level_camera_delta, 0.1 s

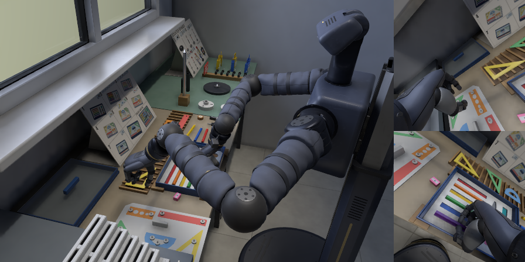R 67 800 985, 26 94 -21, -92 31 24, 0, tips 18 35 106, 19 56 108, 6 45 64, -10 41 58, -22 41 52. L -153 685 812, 0 100 0, 97 0 -24, 16, tips 15 -25 124, 15 -69 125, 6 -43 74, -10 -40 66, -21 -39 59. Base. Camera 816, 2 52 85, 100 -3 0

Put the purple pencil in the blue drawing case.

R500504500t500504498i501496498m500500500r500500500l500500500 L500500500500500500499t500500500i500500500m500500500r500500500l500500500
